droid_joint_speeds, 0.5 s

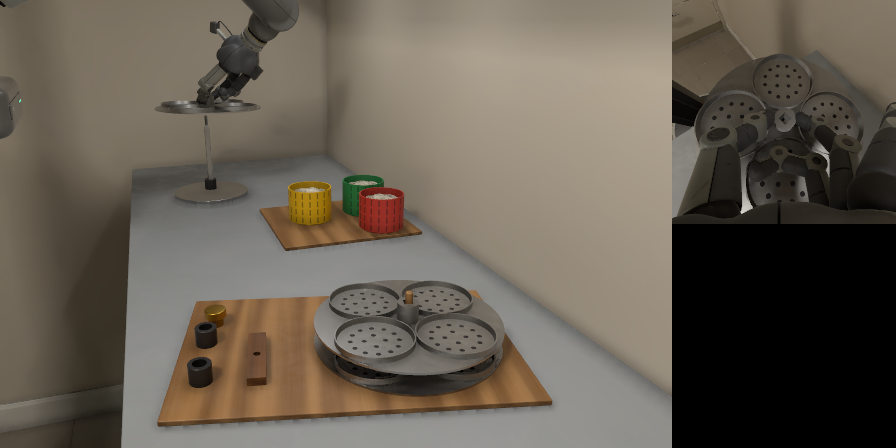R joints 8 63 49 72 -25 87 -44, 564 356 258, -50 50 -71, 71 71 0, 24, tips 0 -23 176, 30 127 155, 0 24 177, -30 -25 119. Torso joints 916. Base. Camera 277 -1125 434, 37 87 -33, 92 -39 -1

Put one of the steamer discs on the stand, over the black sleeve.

[0.09, -0.03, 0.03, 0.22, 0.14, -0.32, 0.12, 0.94, 0.000, 0.000, 0.000, 0.000, 0.000, 0.000, 0.000, 0.000, 0.000, 0.000, 0.000, 0.000, 0.000, 0.000, 0.000, 0.000]
